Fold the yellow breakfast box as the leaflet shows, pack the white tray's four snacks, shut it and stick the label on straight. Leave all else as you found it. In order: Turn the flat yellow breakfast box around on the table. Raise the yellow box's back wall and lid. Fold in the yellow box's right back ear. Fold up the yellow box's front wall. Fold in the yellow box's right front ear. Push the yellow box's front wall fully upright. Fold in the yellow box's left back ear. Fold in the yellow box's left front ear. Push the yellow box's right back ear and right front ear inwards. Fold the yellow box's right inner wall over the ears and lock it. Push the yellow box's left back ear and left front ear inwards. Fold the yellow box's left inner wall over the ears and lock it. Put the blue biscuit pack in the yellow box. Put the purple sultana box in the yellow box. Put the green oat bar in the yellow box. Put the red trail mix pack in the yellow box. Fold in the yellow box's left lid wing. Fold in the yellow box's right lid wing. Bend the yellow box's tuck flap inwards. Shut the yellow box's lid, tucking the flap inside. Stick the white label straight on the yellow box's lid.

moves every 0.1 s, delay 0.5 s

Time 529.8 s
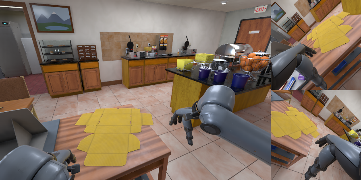C523 R550589352500600501476499597096t517487622i529606624m506607625r482607621e619579274 L442611321499600500524500403096t517513622i529394623m506393625r482393621e427630245 E485523

hold
R501500501
R503499504500501500500
R508496509500503501500
R514494515499506502500e498502504
R520492521499508502500e496502508
R525491526499509502500e496500509
R530489529498511503500e497500508
R536487531498513505500e495501510
R541487531497514506500e494500512
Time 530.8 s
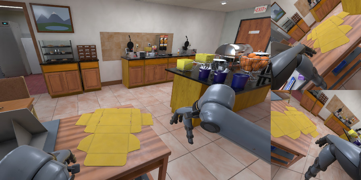C523 R551588354500600501478499598096t517487622i529606624m506607625r482607621e619579274 L442611321499600500524500403096t517513622i529394623m506393625r482393621e427630245 E485523

R545489530496514506500e494499512
R547490530495515507500e493497514
R548492527495515509500e491499516
R548494524494515510500e491497516
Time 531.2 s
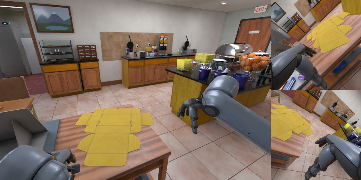C523 R562584364496600498492501600096t517487622i529606624m506607625r482607621e617579278 L442610321499600500524500403096t517513622i529394623m506393625r482393621e427630245 E485523

R547498520492515511500e490496516
R544502516492514512500e490495516
R540505512491513513500e489494517
R536508508491512514500e490493516
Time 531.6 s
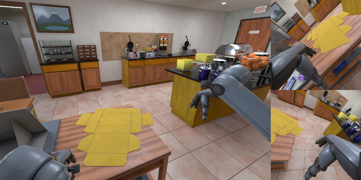C523 R581579377484599494512508599096t517487622i529606623m506607625r482607621e614578284 L442611321499600500524500403096t517513622i529394623m506393625r482393621e427630245 E485523

R530511505490511514500e490491515
R524512502490509514500e489491515
R519513500491508514500e490492512
R513515498491506514500e491491511
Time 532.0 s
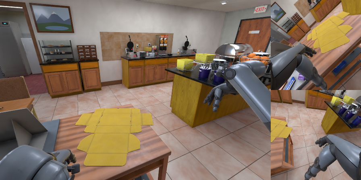C523 R602578386463592488532525591096t517487622i529606623m506607625r482607621e609576293 L442611321499600500524500403096t517513622i529394623m506393625r482393621e427630245 E485523

R508514497491505513500e490491511
R504513497492504512500
R501512496493503511500
R499511495493502509500
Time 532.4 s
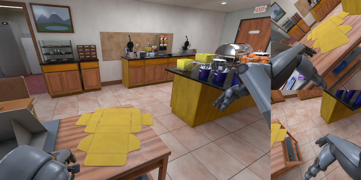C523 R613582388444581483537543582096t517487622i529606623m506607625r482607621e605573298 L442610321499600500524500403096t517513622i529394623m506393625r482393621e427630245 E485523

R498508496494502508500
R498506497496501507500
R498504497498501504500
R499503498498500502500
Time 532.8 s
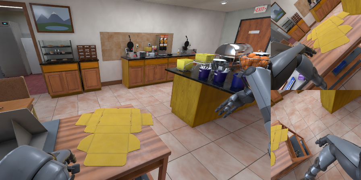C523 R616588386425563479532562572096t517487622i529606623m506607625r482607621e601568304 L442611321499600500524500403096t517513622i529394623m506393625r482393621e427630245 E485523

R500501499499500501500
hold
hold
hold
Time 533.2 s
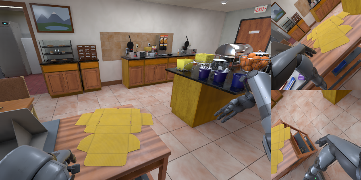C523 R615591385418553476526570567096t517487622i529606623m506607625r482607621e599565306 L442611321499600500524500403096t517513622i529394623m506393625r482393621e427630245 E485523

B501500503
B507500513
B517500529
R496501503 L498501502 B527501547
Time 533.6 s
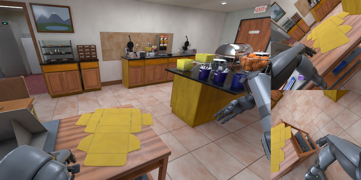C523 R615592384417551476524572565096t517487622i529606623m506607625r482607621e599565306 L442611321499600500524500403096t517513622i529394623m506393625r482393621e427630245 E485523

R494502506 B534502561
L496502503 B538502568
B539503568
B538503566
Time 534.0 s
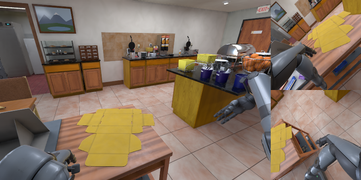C523 R615591384417551476524571566096t517487622i529606623m506607625r482607621e599565306 L442610322499600500524500403096t517513622i529394623m506393625r482393621e427630246 E485523

B534502559
B528501546
B520501531
R503499497 B510501517
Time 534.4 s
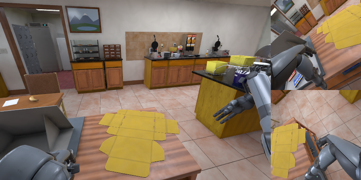C524 R614592384417551476524572565096t517487622i529606623m506607625r482607621e599565306 L442611321499600499524500403096t517513622i529394623m506393625r482393621e427629244 E485523

R503498496 L502498497 B503500507
R504498495 L503498497 B501500510
B503500523
R498501502 L498501501 B505501537
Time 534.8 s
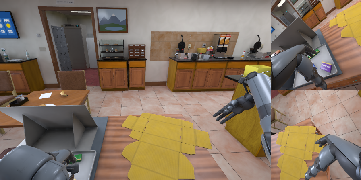C524 R615592384417551475525572565096t517487622i529606623m506607625r482607621e600565303 L442611321499600499524499403096t517513622i529394623m506393625r482393621e428629243 E485523

R495501504 B506501548
R495500503 B507501556
B509501562
L500499498 B510501568
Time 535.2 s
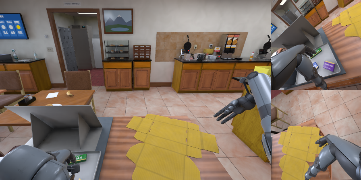C523 R615592384417551476524571566096t517487622i529606623m506607625r482607621e598566307 L442610321499600500524500403096t517513622i529394623m506393625r482393621e426630246 E485523

B510501573
R498500501 B510501577
R498499500 B511501579
L499500499 B511501579
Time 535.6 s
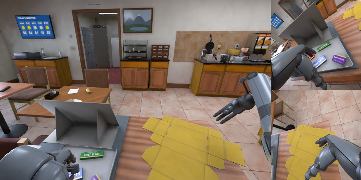C523 R614592385417551476524571566096t517487622i529606623m506607625r482607621e598565306 L442610321499600500524500403096t517513622i529394623m506393625r482393621e427630245 E485523

B511501578
B511501574
B510501570
B509501565
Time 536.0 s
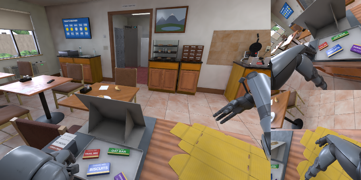C523 R614592384417551476524572565096t517487622i529606623m506607625r482607621e601566302 L442610321499600499524500403096t517513622i529394623m506393625r482393621e428630246 E485523

B508501557
R501499498 B507501549
B505501540
R502500499 B504501529
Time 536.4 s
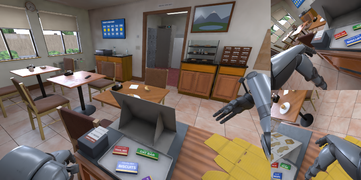C523 R614592385417551476524572565096t517487622i529606623m506607625r482607621e598566306 L442611321499600499524500403096t517513622i529394623m506393625r482393621e427630244 E485523

L502499500 B502501518
R502499499
R502500498
R502500498
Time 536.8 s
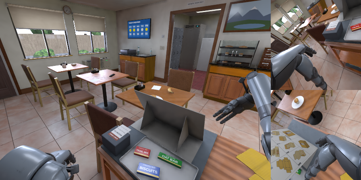C523 R614592384417551476525572565096t517487622i529606623m506607625r482607621e600566304 L442611321499600500524500403096t517513622i529394623m506393625r482393621e428630245 E485523

hold
hold
hold
hold
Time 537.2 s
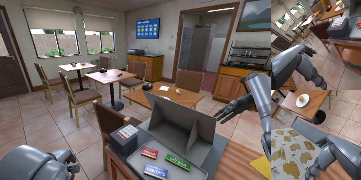C523 R615592384417551476525571566096t517487622i529606623m506607625r482607621e599566306 L442610321499600500524500403096t517513622i529394623m506393625r482393621e427630245 E485523

hold
B499500500
B495500498
B486500496
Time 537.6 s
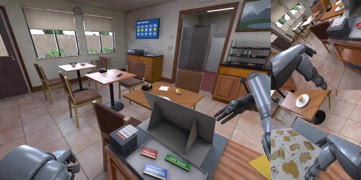C523 R615592384417551476525571565096t517487622i529606623m506607625r482607621e599566306 L442610321499600500524500403096t517513622i529394623m506393625r482393621e427630245 E485523

B474500494
B464500494
B454500493
B447500490
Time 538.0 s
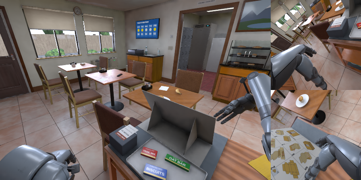C524 R615592384417551476525572565096t517487622i529606623m506607625r482607621e599566305 L442611321499600499524500403096t517513622i529394623m506393625r482393621e427629244 E485523

B441500487
B437500485
B434500483
B431500481
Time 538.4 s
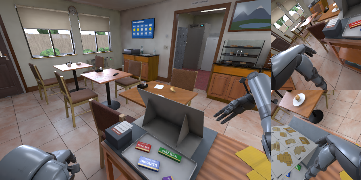C523 R615592384417551476524572565096t517487622i529606623m506607625r482607621e598566308 L442610321499600499524500403096t517513622i529394623m506393625r482393621e426629246 E485523

B433501480
B436501481
B439500483
B445500486
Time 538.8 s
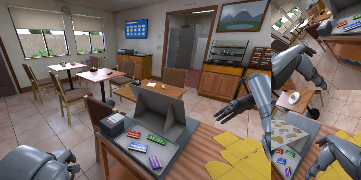C523 R615592384417551476524572565096t517487622i529606623m506607625r482607621e597566310 L442611321499600499524500403096t517513622i529394623m506393625r482393621e426630247 E485523

B453500486
B462500486
B471500491
B481500494
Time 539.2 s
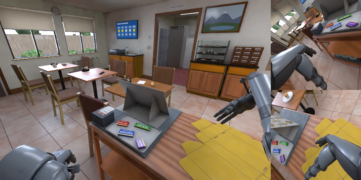C523 R615592384417551476524571566096t517487622i529606623m506607625r482607621e598566306 L442610321499600500524500403096t517513622i529394623m506393625r482393621e427630245 E485523

B492500497
B499500494
B503500485
B504500472
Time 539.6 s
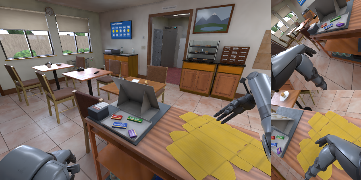C523 R615592384417551476524571566096t517487622i529606623m506607625r482607621e598566307 L442610321499600500524500403096t517513622i529394623m506393625r482393621e427630246 E485523

R503500498 L502499500 B505500460
B506499451
B507499444
R501500500 B508499437
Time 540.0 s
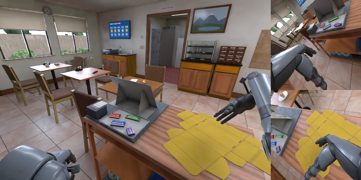C523 R615592384417551476525571566096t517487622i529606623m506607625r482607621e599566306 L442611321499600500524500403096t517513622i529394623m506393625r482393621e427630244 E485523

B509499431
L501500500 B510499426
R501500499 B511499422
B511499420
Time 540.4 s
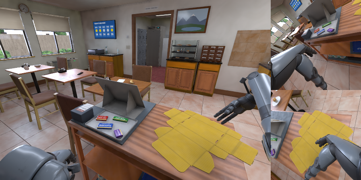C523 R615592384417551476525571566096t517487622i529606623m506607625r482607621e599566306 L442610321499600500524500403096t517513622i529394623m506393625r482393621e427630245 E485523

B511499418
B511499420
B510499423
B510499427
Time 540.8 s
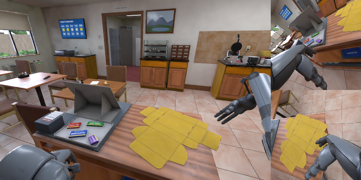C523 R616592384417551476525571566096t517487622i529606623m506607625r482607621e596565308 L443611321499600500524500403096t517513622i529394623m506393625r482393621e427629242 E485523

B509499432
B508499439
B507499448
R499499500 B506499457
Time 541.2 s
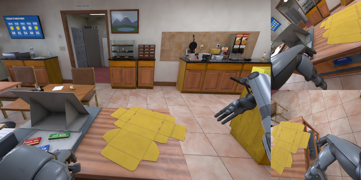C523 R616592384417551476524571566096t517487622i529606623m506607625r482607621e596566308 L443610321499600499524500403096t517513622i529394623m506393625r482393621e426629242 E485523

L499500499 B505499467
R498499500 L498500499 B503499477
R498500500 B502499489
R497500501
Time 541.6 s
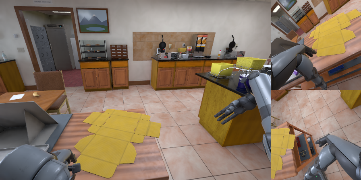C523 R616592384417551476524572565096t517487622i529606623m506607625r482607621e597566307 L443610321499600499524500403096t517513622i529394623m506393625r482393621e426629243 E485523

L499500499
R499499500
hold
hold
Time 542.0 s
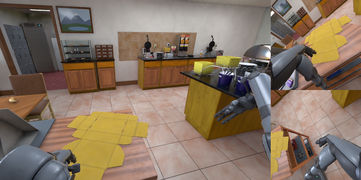C523 R615592384417551476525571566096t517487622i529606623m506607625r482607621e598565306 L442610321499600499524500403096t517513622i529394623m506393625r482393621e427629244 E485523

hold
hold
hold
B500500500 E506508
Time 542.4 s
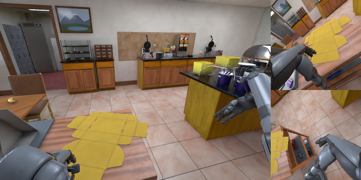C523 R615592384417551476525571566096t517487622i529606623m506607625r482607621e599566306 L442611321499600500524500403096t517513622i529394623m506393625r482393621e427630245 E485523

E521531
E540560
E553579
E552578
E537555
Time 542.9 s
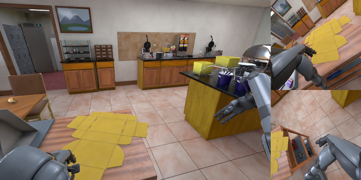C523 R615592384417551476525571566096t517487622i529606623m506607625r482607621e599566306 L442610321499600500524500403096t517513622i529394623m506393625r482393621e427630245 E485523

hold
hold
hold
hold
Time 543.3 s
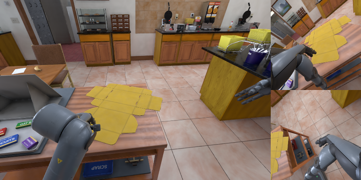C537 R639587365414551489535571561096t517487622i529606623m506607625r482607621e610561290 L458606330499600500508500400096t517513622i529394623m506393625r482393621e430625257 E494537

hold
hold
hold
R498502502500499499500
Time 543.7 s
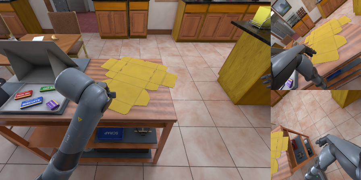C545 R651584352414551498540571557096t517487622i529606623m506607625r482607621e615558281 L468603335499600500499500400096t517513622i529394623m506393625r482393621e433622265 E500545

R494507508500498497500
R487514517500496494500
R479522526500493491500
R470528535501490488500e482516520
R460531542502487485500e476520524
R450533548504484482500e471523524
R440532552506481480500e465524524
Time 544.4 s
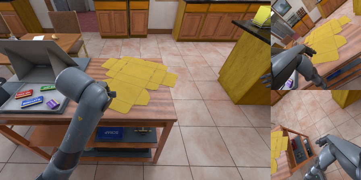C546 R649586354416553496542570558096t517487622i529606623m506607625r482607621e614560282 L468603335499600500498500400096t517513622i529394623m506393625r482393621e433622265 E500545

R429528555509478479500e460525524
R418521556512475478500e455525522
R408513554515474478500e451524518
R399506549517474480500e449522514
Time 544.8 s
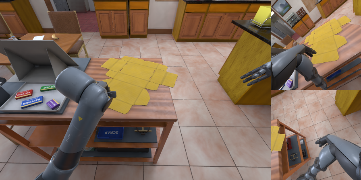C546 R638597367426566486544563564096t517487622i529606623m506607625r482607621e607565289 L468603335499600500498500400096t517513622i529394623m506393625r482393621e433622265 E500545

R391501542519475483500e448522509
R388495532520477487500e450522503
R388490523521479491500e452520499
R395484514520481494500e456516496
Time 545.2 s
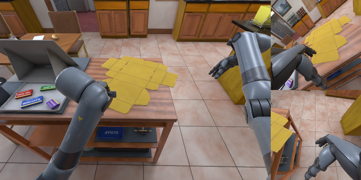C546 R611610390457587476536541584096t517487622i529606623m506607625r482607621e591575299 L468603335499600500499500400096t517513622i529394623m506393625r482393621e433622265 E500545

R404480506519483496500e461513494
R418479499516486498500e467511493
R435483496512489500500e474508493
R454488495509493502500
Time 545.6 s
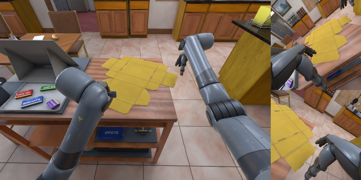C546 R567611410489599491508510599096t517487622i529606623m506607625r482607621e569584304 L468603335499600500499500400096t517513622i529394623m506393625r482393621e434622265 E500545

R473492496505496502500
R490497498502498501500
R498499500
hold
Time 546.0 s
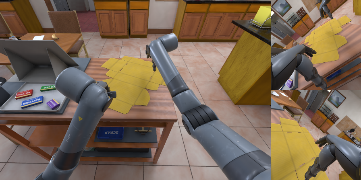C546 R522602415496598519481481596096t517487622i529606623m506607625r482607621e549590302 L468603335499600500499500400096t517513622i529394623m506393625r482393621e434622265 E500545

hold
hold
Rt514509503i501506498m500502500
Rt545535499i502515493m500513497r499506498
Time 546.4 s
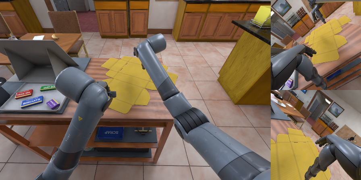C546 R512599414494597525476474594096t517487622i529606623m506607625r482607621e547591301 L468603335499600500498500400096t517513622i529394623m506393625r482393621e434622265 E500545

Rt560566482i503529481m500525494r498516493
Rt544587462i503530478m500535485r497530482
Rt505585453i503525477m500529483r497525484
Rt483557467i502513487m500520484r498521484
Rr499511490
